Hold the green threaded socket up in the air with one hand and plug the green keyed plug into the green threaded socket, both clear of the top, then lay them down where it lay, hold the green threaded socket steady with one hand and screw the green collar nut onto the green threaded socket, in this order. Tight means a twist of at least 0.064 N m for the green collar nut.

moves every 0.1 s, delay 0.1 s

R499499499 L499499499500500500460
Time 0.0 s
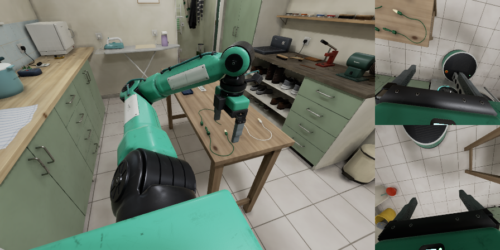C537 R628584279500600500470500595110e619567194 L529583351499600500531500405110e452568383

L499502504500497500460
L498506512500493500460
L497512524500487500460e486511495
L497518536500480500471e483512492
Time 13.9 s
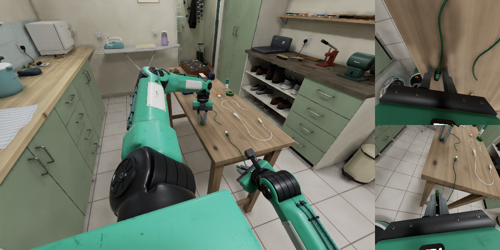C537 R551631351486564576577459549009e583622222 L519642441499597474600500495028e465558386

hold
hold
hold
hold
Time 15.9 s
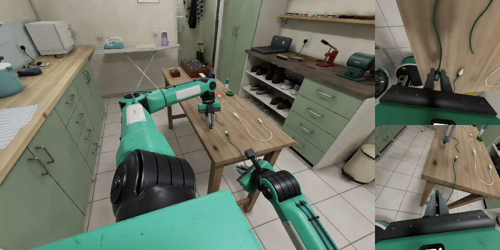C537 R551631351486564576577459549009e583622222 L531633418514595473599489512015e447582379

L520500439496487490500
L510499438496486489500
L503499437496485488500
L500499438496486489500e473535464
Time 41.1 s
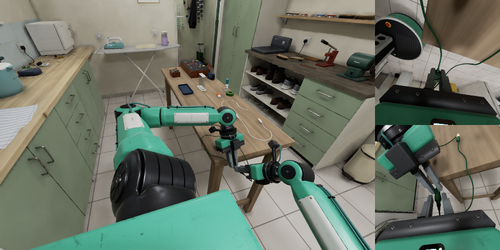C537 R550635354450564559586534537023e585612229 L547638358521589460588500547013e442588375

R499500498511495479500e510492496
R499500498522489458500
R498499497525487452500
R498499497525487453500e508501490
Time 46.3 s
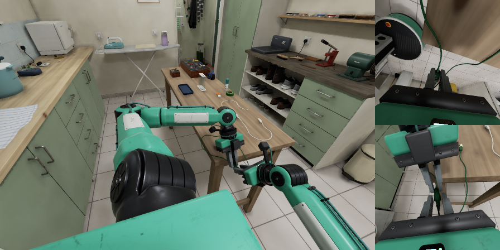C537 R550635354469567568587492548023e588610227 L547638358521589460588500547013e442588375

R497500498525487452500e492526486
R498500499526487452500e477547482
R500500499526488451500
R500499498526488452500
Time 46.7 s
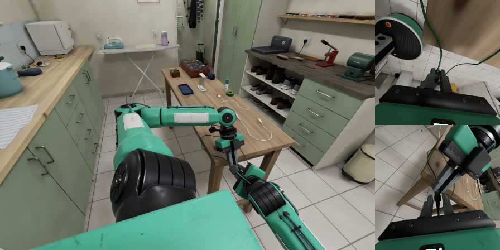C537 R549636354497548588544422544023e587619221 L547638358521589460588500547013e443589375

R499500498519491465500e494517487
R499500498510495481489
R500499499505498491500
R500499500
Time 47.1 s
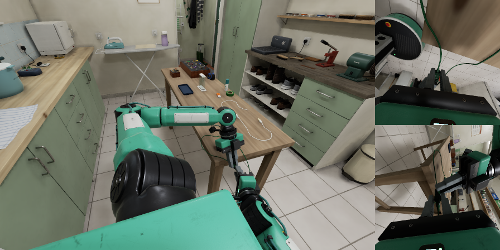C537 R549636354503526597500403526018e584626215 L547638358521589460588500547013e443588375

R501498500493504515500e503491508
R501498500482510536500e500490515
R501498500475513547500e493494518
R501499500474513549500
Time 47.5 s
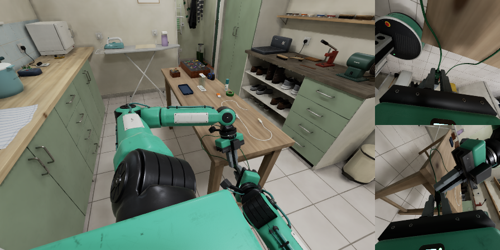C537 R549635354500542591533415540018e584625217 L547638358522589460588500547013e442588375

R501498500475513549500e489493519
R501499500475513549500e499483519
R500499500474513550500e509473518
R500499500474513548500e511470516
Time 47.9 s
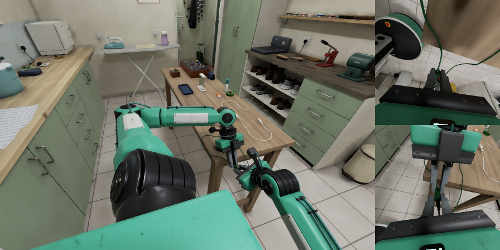C537 R549635354469566568586490549017e583617226 L547638358522589460588500547013e442589375

R500498500481511536500e508476512
R499498499490506519510
R499498499496503508506
R499498499498502504500
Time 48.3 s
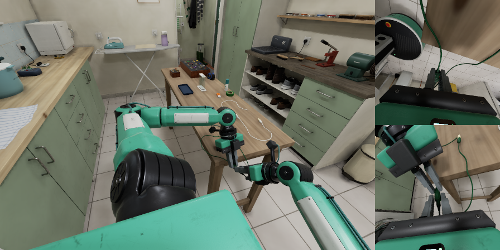C537 R549635354451564559587531538023e585612229 L547638358521589460589500547013e442588375

R500499499499501502500
hold
hold
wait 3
R499499498511495479500e510493496
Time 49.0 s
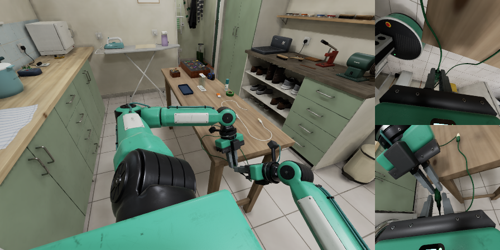C537 R549635354450564559587533537023e584612229 L547638358521589460588500547013e443588375

R499499498521489459500
R499499498525487452500e518487490
R498500498526487451500
R497500498526486451500e492528485
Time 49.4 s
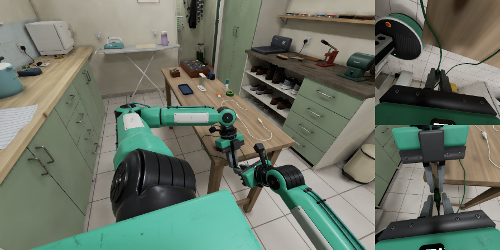C537 R549635354474566571584479550023e590608226 L547638358521589460588500547013e442588375

R498499498526487451500e476551481
R500500498526488452500
R500499499525488454500
R500500499517492468500e493516488
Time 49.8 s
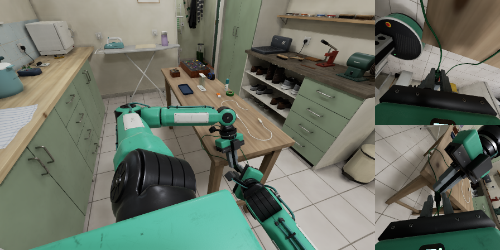C537 R549635354501537593523410536023e585625216 L547638358521589460588500547013e443588375

R499500499509496484489
R500500499504499493500
R500500499501500500500
R501498500491505519500e505489509
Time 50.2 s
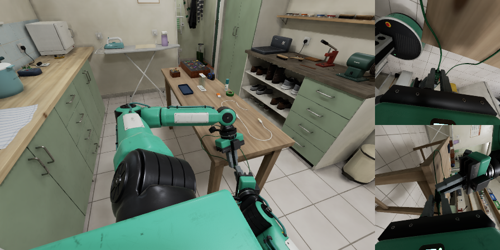C537 R549636354503525597499403525018e584627214 L547638358521589460588500547013e443588375

R502497500480511538500
R501498500474513547500e504480520
R501499500474513550500
R501499500474514549500e492491518
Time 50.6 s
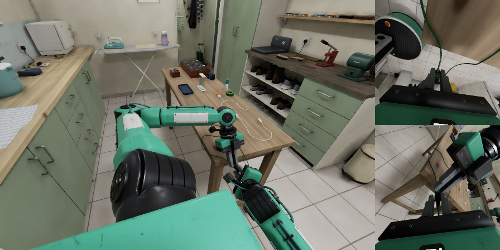C537 R549635354497549587545423544018e585621220 L547638358522589460588500547013e442589375

R501499499474514549500e491492518
R500499499475513549500e499484516
R500499500476513547500e506477514
R500497500483509532500e507479511
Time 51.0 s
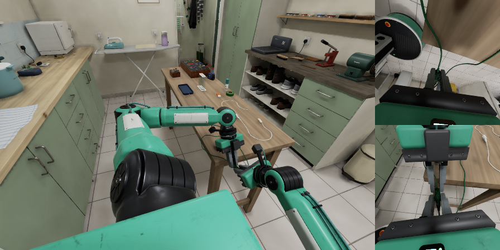C537 R549636354467567567587495548017e584616227 L547638358521589460588500547013e442589375

R500498499491505516510
R499498499496503507506
R499499499500501500500
R500499499511495480500e509493496
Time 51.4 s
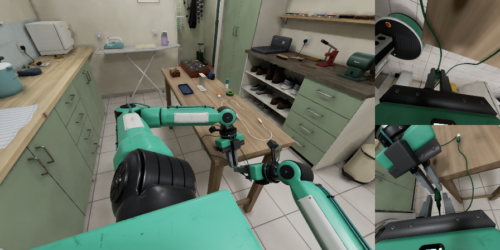C537 R549635354451564559587532538025e585612229 L547638358521589460588500547013e442588375

R500499498521490461500
R499499497525487452500
R498499498526487451500
R497499498526487451500e492526486
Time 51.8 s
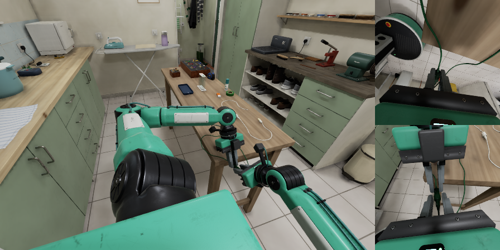C537 R549635354475566571584479550023e590608226 L547638358521589460588500547013e442588375

R497500498526487452500e478547482
R500500499526488451500
R500499499524489454500
R499500498517492468500
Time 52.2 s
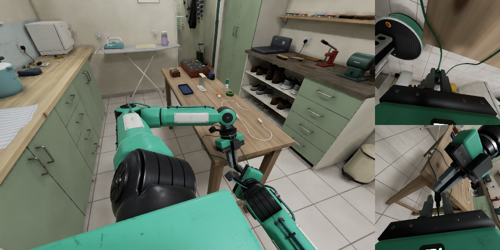C537 R549635354500542591532414539023e586622218 L547638358521589460588500547013e443588375

R499500498509495483489
R500499499504498492500
R500499500501500500500e500499501
R501499500491506519500e505488509
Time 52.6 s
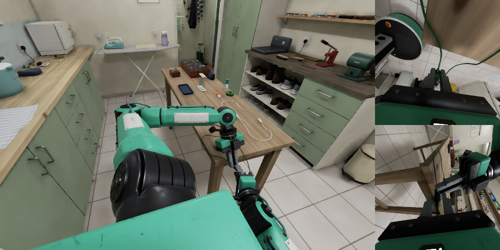C537 R549636354503525597498403525023e584627214 L547638358521589460588500547013e443588375

R502497500480511538500e498490515
R502498500474513548500
R501499500474513550500
R501499500474513550500e493491519
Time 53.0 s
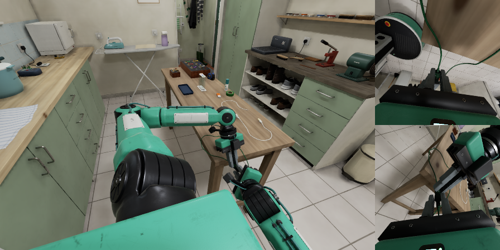C537 R549636354497549587545423544018e583624219 L547638358522589460588500547013e442589375

R501499500475513549500e501481519
R500499499474514549500e509472517
R500498499475513547500e510472515
R500498499483509532500e507480510
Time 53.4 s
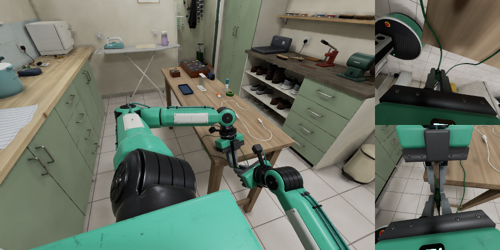C537 R549636354467567567587495548017e583617227 L547638358521589460588500547013e442589375

R500497500491505517510
R499498499497503507506e502494504
R499498499500501500500
R500499498510495480500
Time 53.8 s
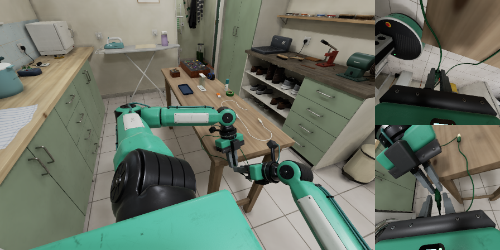C537 R549635354451564559587532538023e586610229 L547638358521589460588500547013e443588375

R499499498521490461500e517486492
R499499498525488452500
R498499498525487451500
R497500498525487453500e492527487
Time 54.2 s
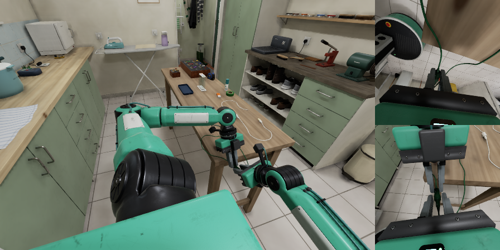C537 R549636354479564574580468550023e593606225 L547638358521589460588500547013e442588375

R497499499525487453500e474556481
R500500499526488452500
R501500498525488454500
R500500498518491467500
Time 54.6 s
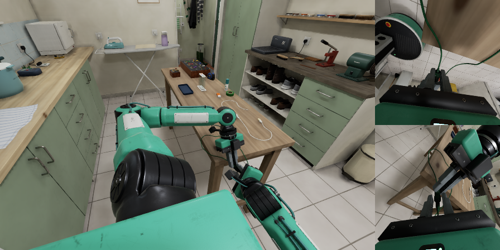C537 R549635354501538592525410537023e585624217 L547638358521589460588500547013e443588375

R499500499510496482489
R500499499505499491500
R500498499501500498500
R501498500491504517500e506488509
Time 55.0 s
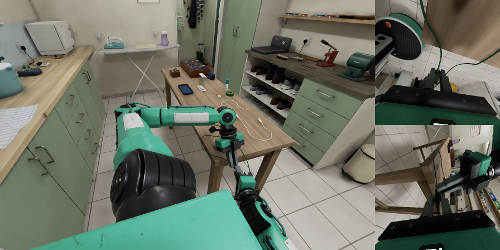C537 R549636354503525597499403525018e583628214 L547638358521589460589500547013e443588375

R502498500481510537500e508479517
R501498500475513547500
R501498500474514549500e497486519
R501499500474514550500
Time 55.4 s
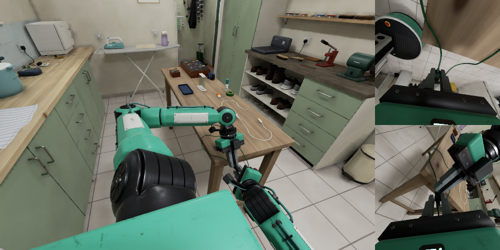C537 R549635354495552585551428547018e585620222 L547638358522589460588500547013e442589375

R501499500475514550500e490494517
R501499499475513549500e499484516
R501499499475513547500e506476515
R500498499482510534500e507479511
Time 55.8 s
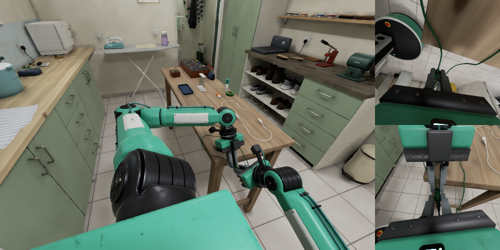C537 R549636354463567565588503547018e584614228 L547638358522589460588500547013e442589375

R499498499491506518510
R499498499496503508506e501495504
R499498499498501504500
R500499499e502495502
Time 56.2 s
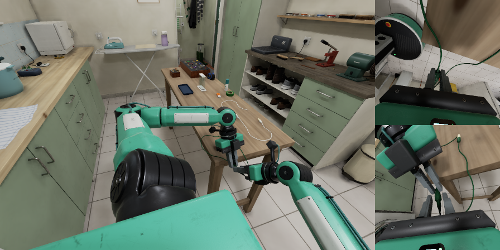C537 R549635354451564559587532538023e585611229 L547638358521589460588500547013e442588375

hold
R500499499500500500500
hold
hold
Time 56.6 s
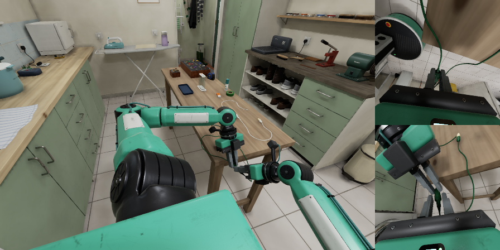C537 R549635354450564558586533538024e586610229 L547638358521589460588500547013e442588375

hold
R499499498511495479500
R499499498522490459500
R499499497525487452500e517487490
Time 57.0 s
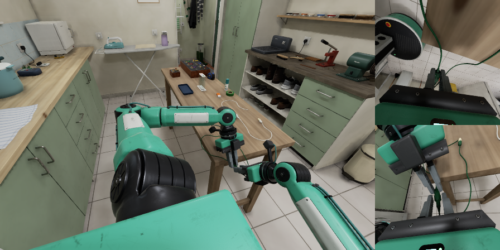C537 R549635354461566564589510545024e587609228 L547638358521589460588500547013e442588375

R498500497525487451500
R497500498526487452500e493525487
R497499499526487453500e473557481
R500499499525488452500e471556478
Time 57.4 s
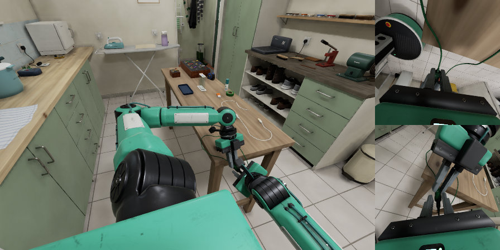C537 R549636354492554584557434548024e591610223 L547638358521589460588500547013e442588375

R500500499525489453500
R500500498518492466500
R500501498510496482489e496508493
R500500499505498492500
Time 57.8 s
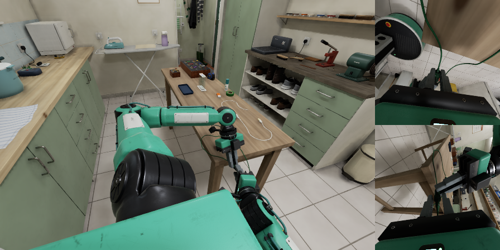C537 R549636354503527596503404527022e583628215 L547638358521589460588500547013e443588375

R500499500501499499500
R501498500491505517500
R502498500481510537494e504484517
R502498500475513547500
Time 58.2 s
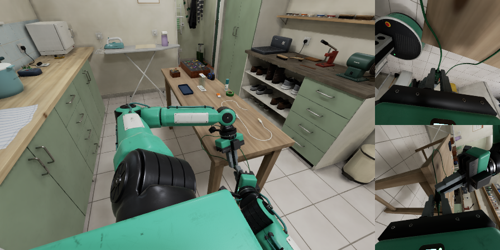C537 R549636354501539592526411537018e584625217 L547638358522589460588500547013e442589375

R502499500474514549500e497487520
R501499500474514550500
R501499500474514550500e494488519
R500500500474513550500e505477517
